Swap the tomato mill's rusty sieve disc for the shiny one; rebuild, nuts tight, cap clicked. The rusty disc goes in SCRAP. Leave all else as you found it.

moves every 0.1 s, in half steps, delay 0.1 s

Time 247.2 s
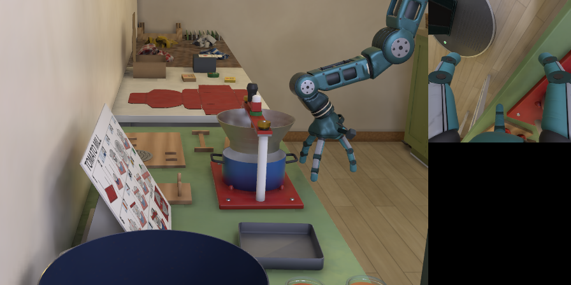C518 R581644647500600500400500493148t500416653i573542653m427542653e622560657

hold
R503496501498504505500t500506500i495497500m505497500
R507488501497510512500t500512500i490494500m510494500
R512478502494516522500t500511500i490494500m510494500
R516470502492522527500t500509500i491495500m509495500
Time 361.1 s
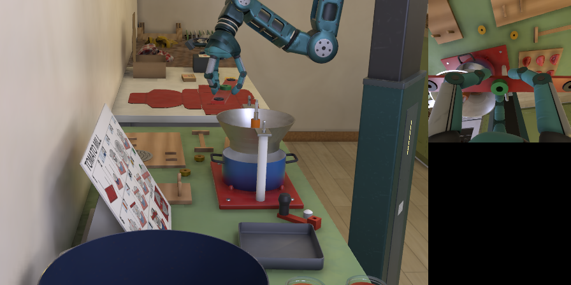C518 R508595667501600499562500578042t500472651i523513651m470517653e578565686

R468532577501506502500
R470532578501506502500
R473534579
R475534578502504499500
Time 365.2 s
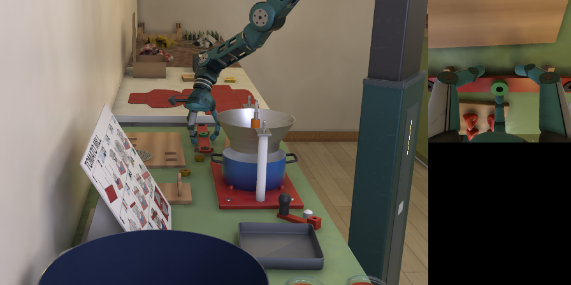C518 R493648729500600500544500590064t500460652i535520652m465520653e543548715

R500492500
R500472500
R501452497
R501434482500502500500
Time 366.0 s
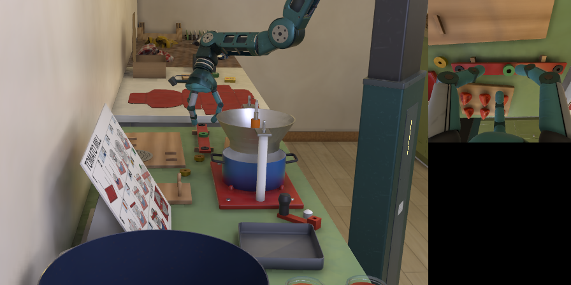C518 R494629720500600501545500589064t500460652i535520652m465520653e556559704

R516436401497490499500
R520440400497488499500
R523444401499486498500
R527446401500484500500
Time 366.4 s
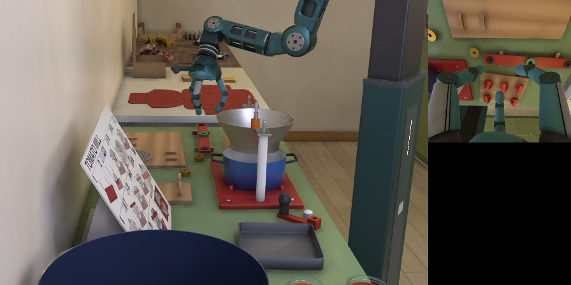C518 R497616700500600500538500592064t500460652i535520652m465520653e565563695

R530448402498482501500
R534450403497482499500
R539452403499482498500
R541452404499480498500
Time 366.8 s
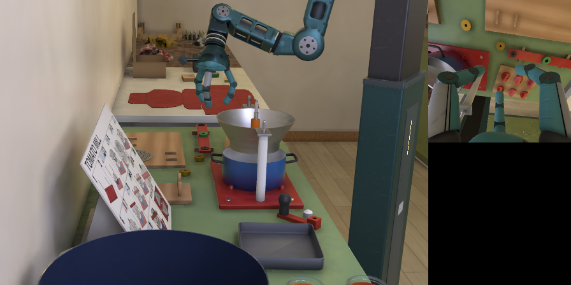C518 R503605680500600501527500596064t500460652i535520652m465520653e571564689

R544454405497478499500
R547454406497478499500
R550456409498478501500
R554456409500478500500
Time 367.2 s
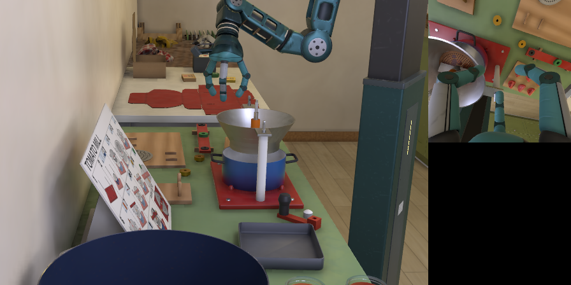C518 R513595660500600500512500599064t500460652i535520652m465520653e574565685

R557458410499478498500
R560462413499478498500
R562466417497480499500
R550484433497488499500
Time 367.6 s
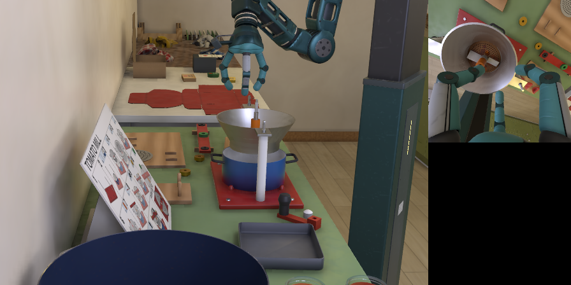C518 R525587642500600501496499600064t500460652i535520652m465520653e575565682

R535508455
R518516477
hold
hold
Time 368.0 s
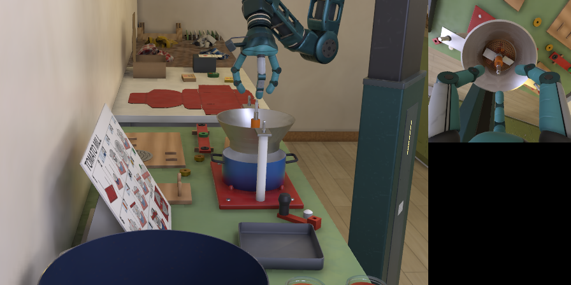C518 R531588634500600500492500600064t500460652i535520652m465520653e577565681

hold
hold
R499520498t500504500i497498500m504498500
R500538496t500509500i492495500m508495500
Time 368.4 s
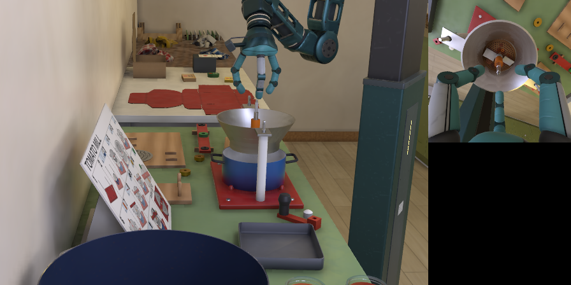C518 R531588634500600500492500600064t500460652i535520652m465520653e577565681

R501550497t500512500i490494500m511494500
R500552500t500512500i490494500m511494500
R500544500t500511500i489494500m511494500
R500534500t500502499i497498499m503498499
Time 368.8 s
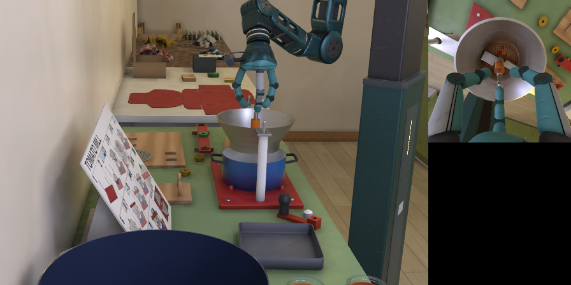C518 R531598633500600500492500600039t500474652i525514653m476514653e580565683

R500524500t500506498i493496497m507496497
R500518500t500503500i497498500m503498500
Rt500502500i497498500m503498500
Rt500503499i495497498m505497498
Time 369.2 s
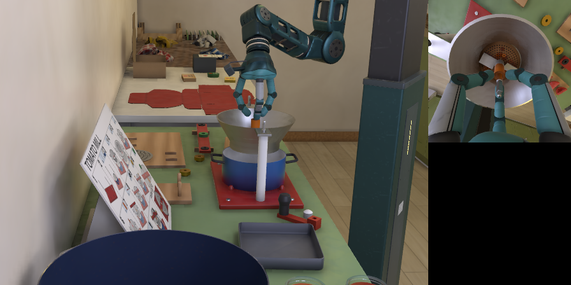C518 R531603633500600500492500600025t500480652i519511651m482510652e582566684

Rt500500501i499499501m500500501
Rt500502500i498499500m502499500
Rt500500501i501501502m499501502
Rt500504501i497498501m503498501
hold
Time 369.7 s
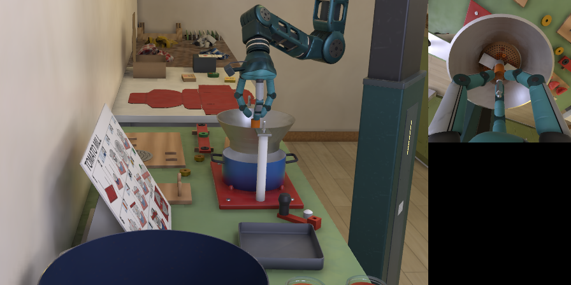C518 R531603633500600500492500600021t500481652i517510652m484509652e582566685

Rt500505500i496498500m504497500
Rt500506500i495497500m505497500
Rt500506500i495497500m505497500
Rt500505500i495497500m505497500
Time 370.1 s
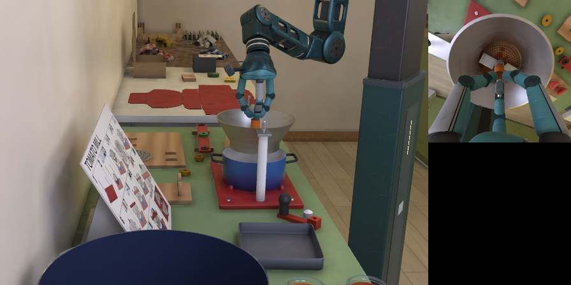C518 R531603633500600500492500600011t500487653i512507653m488507653e582566685

Rt500502499i498499499m503498499
Rt500505497i494497496m507496496
Rt500508495i490494494m511494493
Rt500509495i490494494m511493493
hold
R500500500
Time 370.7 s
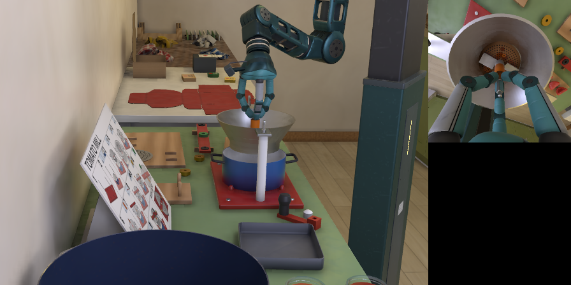C518 R531603633500600500492500600007t500489652i511506652m490506653e582566685

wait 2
R500480500t500511494i486492491m515491490
R500460500t500513493i484491490m517490489
R500446500
R500442500t500512494i486492491m515491490
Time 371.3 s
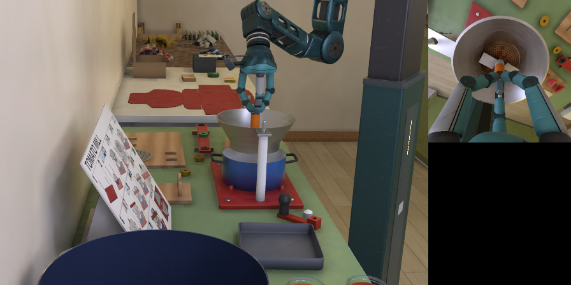C518 R531598633500600500492500600006t500489652i510506652m490506653e581566684

R500442500t500513493i484491490m517490489
R500444500
R500446500
R494450501
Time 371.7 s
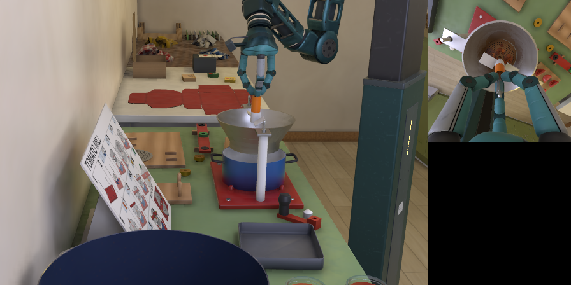C518 R531586633500600500492500600006t500489652i510506652m490506653e577565681

R472460501500508500500
R444472500500516500500
R416484501500524500500
R398494505502528499500
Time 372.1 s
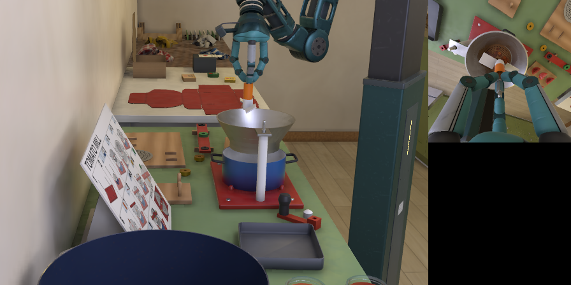C518 R524579633500600500500500600006t500489652i510506652m490506653e569564677

R388504509500528500500
R390512513500526500500
R394520517501524502500
R397528518501522502500
